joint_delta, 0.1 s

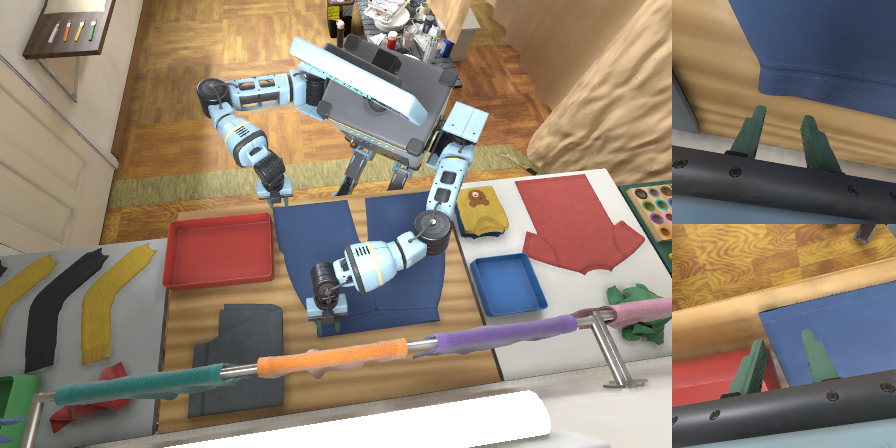R joints 132 49 -100 121 -87 85 -144, 443 -203 852, 1 -1 -100, -59 81 -1, 40. L joints 127 12 -104 58 72 -77 86, 725 155 839, 38 27 -88, -59 81 -1, 40. Torso joints 320. Base. Camera 843 219 1835, -39 -19 -90, -48 88 2

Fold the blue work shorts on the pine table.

R498500499501497498499500 L498499499499496502505500 B500500500
